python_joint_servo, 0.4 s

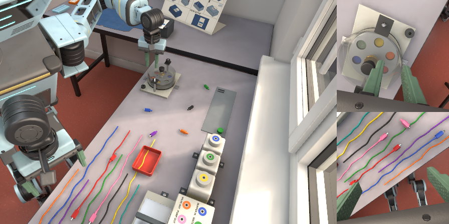R joints 144 10 -88 87 -72 96 -102, 498 9 199, 0 0 -100, 0 -100 0, 110. L joints 109 136 -71 129 104 -87 -59, 188 558 117, 0 0 -100, -81 -59 0, 30. Torso joints 254. Base. Camera 858 3 732, -48 49 -73, 67 74 6
right.servo_j([2.521, 0.181, -1.537, 1.515, -1.263, 1.676, -1.785])
right.gripper.move(0.110)
left.servo_j([1.904, 2.369, -1.248, 2.257, 1.809, -1.517, -1.026])
left.gripper.move(0.030)
torso.move(0.254)
base.move(0.000, 0.000, 0.000)

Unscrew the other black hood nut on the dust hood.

left.servo_j([1.973, 2.323, -1.270, 2.022, 1.774, -1.614, -1.970])
